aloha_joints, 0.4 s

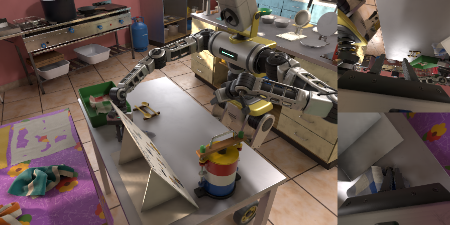R joints 82 10 -104 34 -67 57 -42, 646 -90 17, 19 32 -93, 86 -50 0, 10. L joints 68 78 -61 134 125 -67 -49, 278 140 207, -13 -70 -71, 98 -18 0, 48. Torso joints 426. Base. Camera 920 800 757, -43 -71 -56, -84 53 -4
[1.193, 1.353, -1.061, 2.345, 2.182, -1.173, -0.853, 0.44, 1.426, 0.168, -1.812, 0.587, -1.165, 0.999, -0.734, 0.09, 0.426, 0.000, 0.000, 0.000]

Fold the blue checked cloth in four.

[1.194, 1.351, -1.061, 2.344, 2.182, -1.174, -0.852, 0.44, 1.420, 0.156, -1.809, 0.562, -1.162, 1.008, -0.746, 0.03, 0.426, 0.000, 0.000, 0.000]
